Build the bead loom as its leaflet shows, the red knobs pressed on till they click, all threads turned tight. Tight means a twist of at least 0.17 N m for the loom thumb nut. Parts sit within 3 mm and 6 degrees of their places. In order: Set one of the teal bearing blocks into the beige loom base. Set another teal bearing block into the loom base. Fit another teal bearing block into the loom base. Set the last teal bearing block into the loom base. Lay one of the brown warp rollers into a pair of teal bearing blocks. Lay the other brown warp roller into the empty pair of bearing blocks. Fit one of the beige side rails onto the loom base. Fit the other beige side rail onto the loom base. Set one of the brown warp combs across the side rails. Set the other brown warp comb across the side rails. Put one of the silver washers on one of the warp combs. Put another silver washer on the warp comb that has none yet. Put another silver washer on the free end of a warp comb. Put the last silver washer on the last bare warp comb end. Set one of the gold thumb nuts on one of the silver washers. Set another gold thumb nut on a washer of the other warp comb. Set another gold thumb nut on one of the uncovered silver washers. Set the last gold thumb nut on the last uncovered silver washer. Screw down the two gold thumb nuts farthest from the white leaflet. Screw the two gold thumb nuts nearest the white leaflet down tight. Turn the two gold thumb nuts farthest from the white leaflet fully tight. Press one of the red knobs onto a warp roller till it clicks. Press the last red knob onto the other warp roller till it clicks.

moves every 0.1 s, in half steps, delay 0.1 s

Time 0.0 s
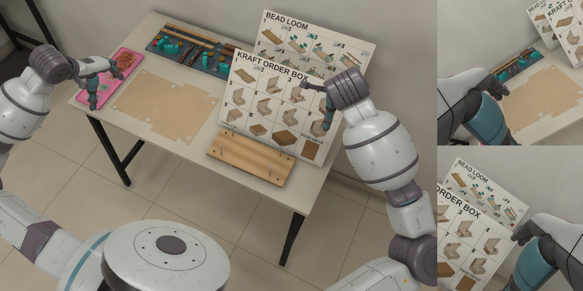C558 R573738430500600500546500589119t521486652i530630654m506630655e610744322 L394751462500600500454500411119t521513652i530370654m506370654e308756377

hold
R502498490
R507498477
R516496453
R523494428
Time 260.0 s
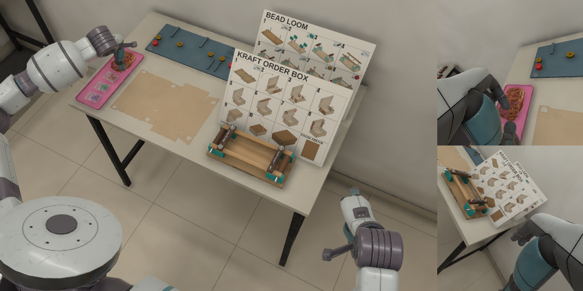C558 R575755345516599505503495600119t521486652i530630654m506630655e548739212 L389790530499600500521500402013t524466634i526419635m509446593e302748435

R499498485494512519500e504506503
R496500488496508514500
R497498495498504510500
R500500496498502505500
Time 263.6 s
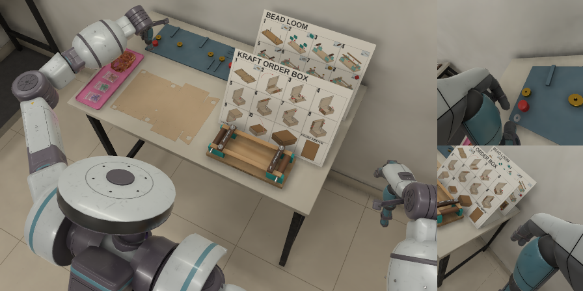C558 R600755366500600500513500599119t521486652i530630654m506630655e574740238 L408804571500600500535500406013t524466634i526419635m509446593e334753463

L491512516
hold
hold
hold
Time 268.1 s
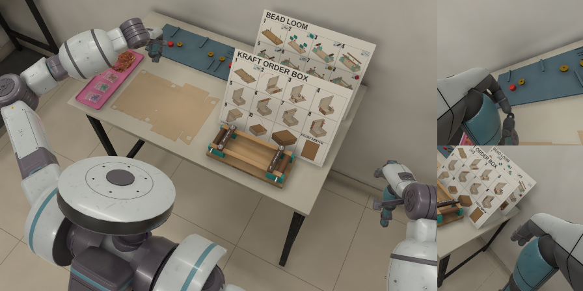C558 R600755366500600500513500599119t521486652i530630654m506630655e574740238 L424789537500600502491502400001t524459633i527428635m509446585e319748456

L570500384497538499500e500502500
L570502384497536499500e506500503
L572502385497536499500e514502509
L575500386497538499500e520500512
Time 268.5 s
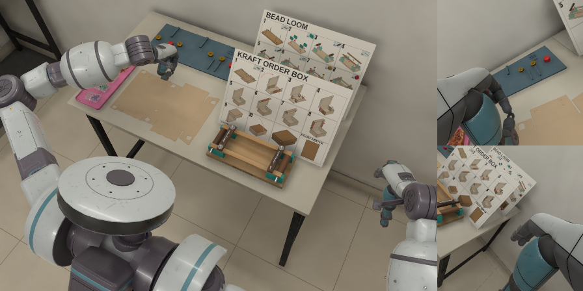C558 R600755366500600500513500599119t521486652i530630654m506630655e575741238 L440789511499600501463501407001t524459633i527428635m509446584e318749455

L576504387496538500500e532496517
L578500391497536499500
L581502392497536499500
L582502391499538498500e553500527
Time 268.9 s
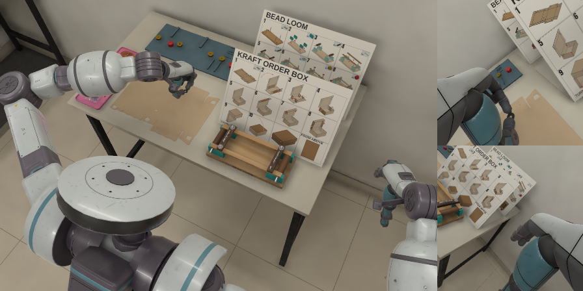C558 R600755366500600500513500599119t521486652i530630654m506630655e574740238 L455789488499600501440500420001t524459633i527428635m509446584e324748458

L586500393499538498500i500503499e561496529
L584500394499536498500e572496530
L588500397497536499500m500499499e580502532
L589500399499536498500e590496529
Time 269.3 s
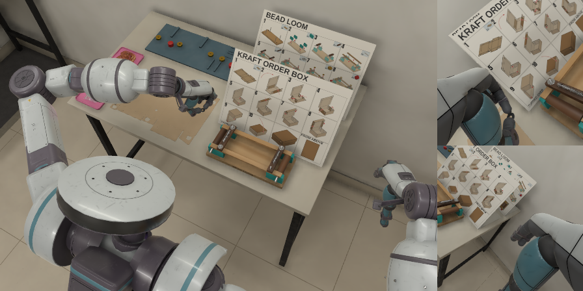C558 R600755366500600500513500599119t521486652i530630654m506630655e574740238 L472789466500600501422501438001t524459633i527428636m509446584e336747464

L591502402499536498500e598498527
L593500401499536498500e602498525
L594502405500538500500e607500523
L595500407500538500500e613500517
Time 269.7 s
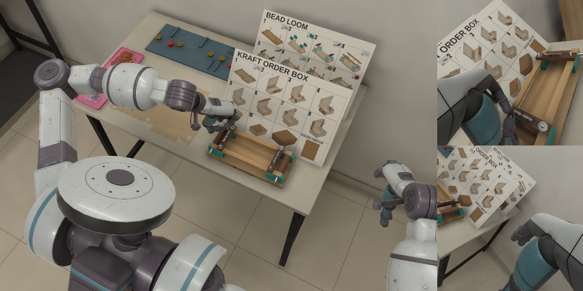C558 R600755366500600500513500599119t521486652i530630654m506630655e575740238 L490789446500600501408501460002t524459633i527428636m509445583e356747470

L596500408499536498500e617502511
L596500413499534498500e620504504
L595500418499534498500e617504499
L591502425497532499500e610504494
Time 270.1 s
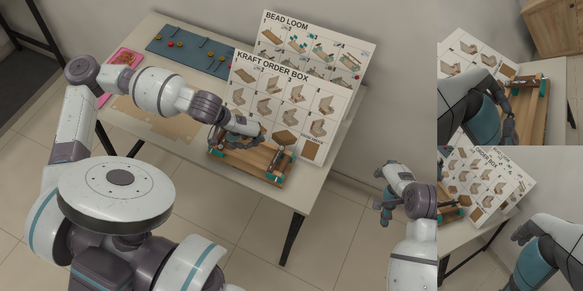C558 R600755366500600500513500599119t521486652i530630654m506630655e575740238 L508789429500600501402501482002t524459633i527428636m509445583e380746473

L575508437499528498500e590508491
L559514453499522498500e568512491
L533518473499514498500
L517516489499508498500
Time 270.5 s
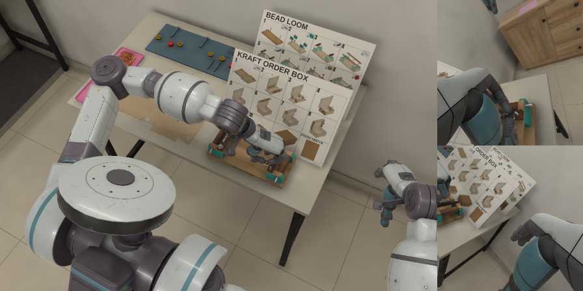C558 R600755366500600500513500599119t521486652i530630654m506630655e575740238 L526790413500600501400500505002t524459633i527428636m509445583e400747472

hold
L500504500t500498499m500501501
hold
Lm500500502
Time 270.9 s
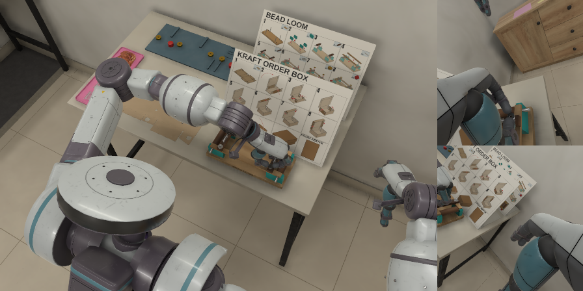C558 R600755366500600500513500599119t521486652i530630654m506630655e574740238 L528792412501600501400501508002t524459633i527428636m509445584e402749471

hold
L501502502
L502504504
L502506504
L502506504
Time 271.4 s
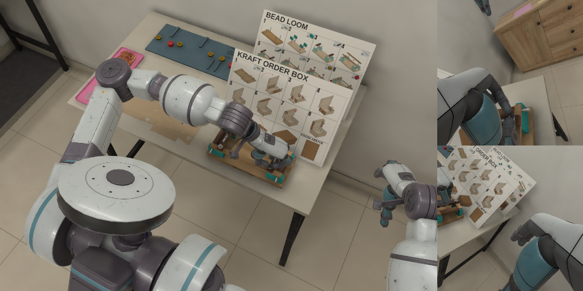C558 R600755366500600500513500599119t521486652i530630654m506630655e574740238 L528793412501600500400501508002t524459634i527428636m509445585e402750471

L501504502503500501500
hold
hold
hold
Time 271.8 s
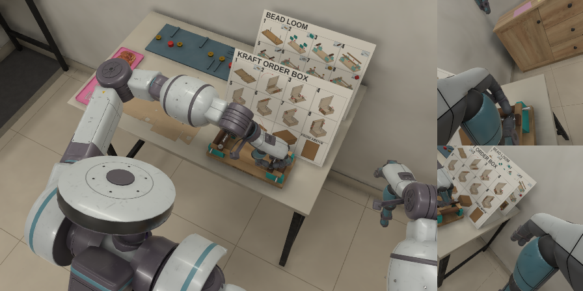C558 R600755366500600500513500599119t521486652i530630654m506630655e574740238 L529794413500600501400500508002t524459634i527428636m509445585e403750471

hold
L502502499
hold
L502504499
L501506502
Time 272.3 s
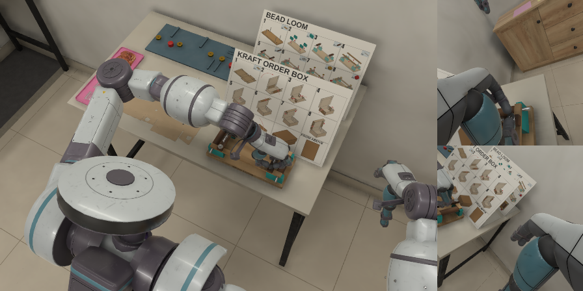C558 R600755366500600500513500599119t521486652i530630654m506630655e574740238 L529794413500600502400500508002t524459634i527428636m509445585e403750471

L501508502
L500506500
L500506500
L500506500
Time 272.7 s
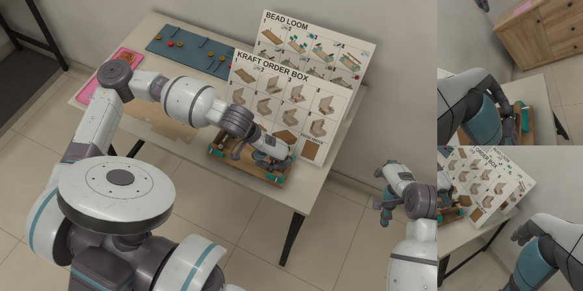C558 R600755366500600500513500599119t521486652i530630654m506630655e574740238 L529795413500600502400500508002t524459634i527429636m509445585e403751471

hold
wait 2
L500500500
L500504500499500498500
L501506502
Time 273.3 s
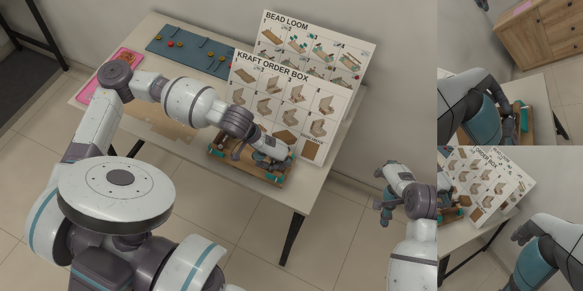C558 R600755366500600500513500599119t521486652i530630654m506630655e574740238 L529796413500600502400500508002t524459634i527429636m509445585e403751471

L501506502
Lt500499500i500501500
L500502500500502500500t500501500i500499500
hold
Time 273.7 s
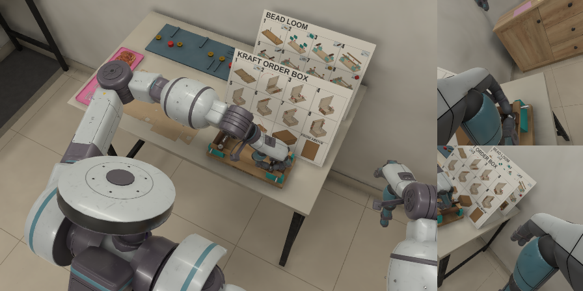C558 R600755366500600500513500599119t521486652i530630654m506630655e574740238 L529797413501600501400501508002t524459634i527429635m509445585e402752471

Lt500501500i500498500
Lt500502500
Lt500504500i499496500
Lt500508501i498490500m500500502
Lt500506500i499491500m500501505
